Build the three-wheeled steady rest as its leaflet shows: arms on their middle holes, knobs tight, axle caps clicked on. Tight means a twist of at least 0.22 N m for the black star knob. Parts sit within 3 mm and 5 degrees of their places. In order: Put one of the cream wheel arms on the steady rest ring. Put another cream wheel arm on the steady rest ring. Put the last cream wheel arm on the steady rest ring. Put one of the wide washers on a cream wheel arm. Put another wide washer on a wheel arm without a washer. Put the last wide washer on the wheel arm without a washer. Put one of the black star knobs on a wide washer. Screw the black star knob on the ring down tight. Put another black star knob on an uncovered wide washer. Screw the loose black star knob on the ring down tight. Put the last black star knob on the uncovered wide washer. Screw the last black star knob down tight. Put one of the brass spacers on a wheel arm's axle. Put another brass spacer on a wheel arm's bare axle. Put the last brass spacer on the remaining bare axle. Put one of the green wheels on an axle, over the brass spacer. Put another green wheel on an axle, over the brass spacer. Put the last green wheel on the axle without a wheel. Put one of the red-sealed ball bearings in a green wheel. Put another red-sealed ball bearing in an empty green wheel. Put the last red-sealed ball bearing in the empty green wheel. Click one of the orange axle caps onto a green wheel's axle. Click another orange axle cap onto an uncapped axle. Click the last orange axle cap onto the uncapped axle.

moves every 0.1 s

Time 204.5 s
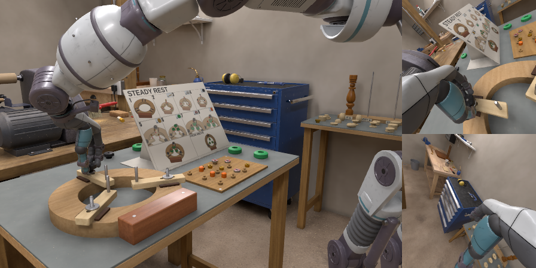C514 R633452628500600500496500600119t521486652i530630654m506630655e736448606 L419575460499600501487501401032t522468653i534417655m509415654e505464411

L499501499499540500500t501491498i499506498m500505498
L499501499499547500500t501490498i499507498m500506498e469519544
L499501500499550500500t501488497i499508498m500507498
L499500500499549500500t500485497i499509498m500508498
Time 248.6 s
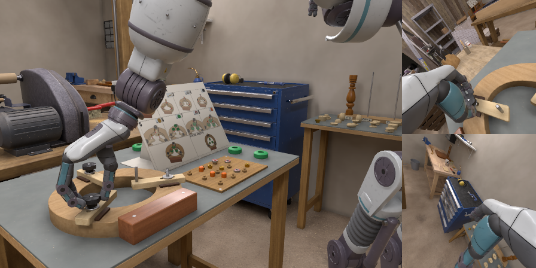C514 R633452628500600500496500600119t521486652i530630654m506630655e736448606 L439575407501600499589500546031t522469653i534417655m509416654e518421408

L501500499501513501500t500501500
Lt499501500m500499500
Lt499501500i499500500
Lt499505500i499497500m500496500
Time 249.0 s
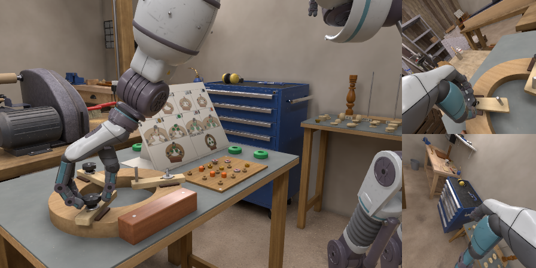C514 R632452628500600500496500600119t521486652i530630654m506630655e736449606 L439575407500600499594500535035t522470654i534415655m509415654e522423404

L500500500501500500500t499507499i499492499m500491499
Li499490499m500489500
Lt500504500i500494500m500494500
Li500499500m500499500
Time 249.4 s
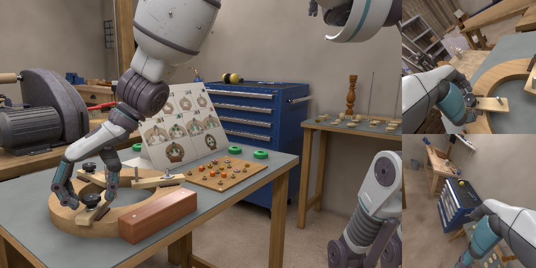C514 R633452628500600500496500600119t521486652i530630654m506630655e736448606 L439575407500600500594500535051t521477653i533405654m509405654e522423403

hold
hold
L499500501t500499500
hold
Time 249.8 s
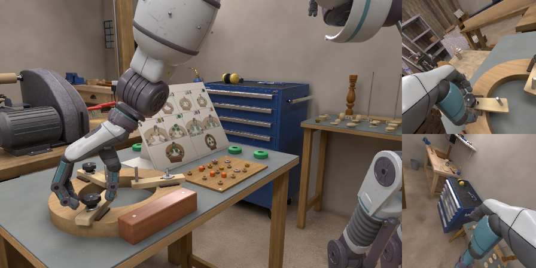C514 R633452628500600500496500600119t521486652i530630654m506630655e736448606 L439575407500600500594500535051t522478653i533407654m509406654e522423404

L499500500
hold
hold
L500500500500489500500
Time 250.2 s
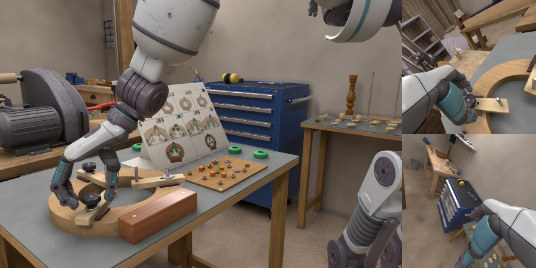C514 R633452628500600500496500600119t521486652i530630654m506630655e736448606 L439575407500600500594500535050t522477653i533407654m509406654e522423404

L499500500500477500500
L499500502500465500500e471492533
L500500501500457500500
L500501500500454500500e473503529
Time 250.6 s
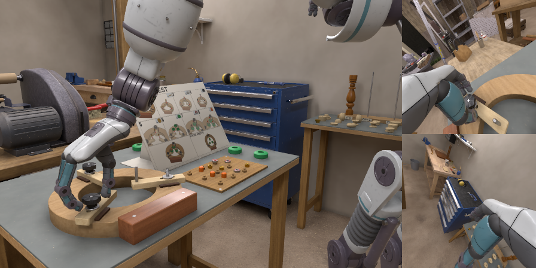C514 R633452628500600500496500600119t521486652i530630654m506630655e736448606 L438574407499600501561500579050t522477653i533407654m509406654e512420415

L500501499499453499500e483514514
L501500500500451498500e486520507
L501500500500449498500e484524509
L500500501500447498500
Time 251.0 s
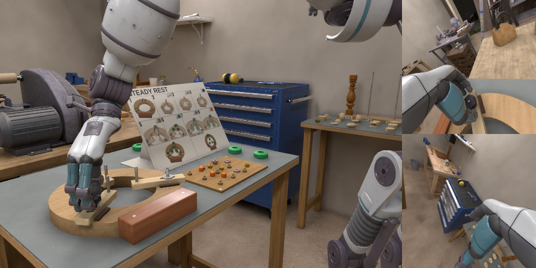C514 R633451628500600501496499600119t521486652i530630654m506630655e736448606 L438574406499600501504499600050t522477653i533407654m509406654e506427419

L500501502500446498500e484531508
L500501502500446498500e487535504
L500500500500446498500
L500500500500446499500e491537501
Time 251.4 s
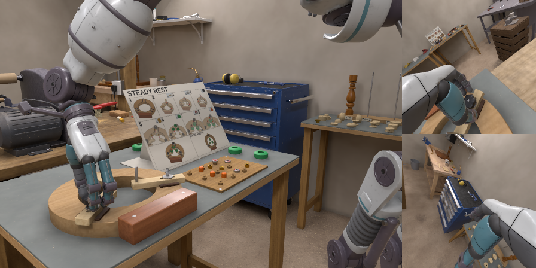C514 R632452628500600500496500600119t521486652i530630654m506630655e736449606 L438574406499600500425499566050t522477653i533407654m509406654e500440422

L500500500501446499500
L500500500501447499500
L500500500501447499500e501536491
L500501500501446499500
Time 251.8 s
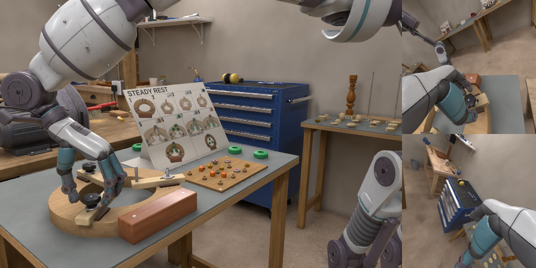C514 R632452628500600500496500600119t521486652i530630654m506630655e736448606 L438574407499600499400499494050t522477653i533407654m509406654e500454419

L500501499501446499500e517533476
L501501499501446499500e524528469
L502501498501446500500
L501501498501446500500
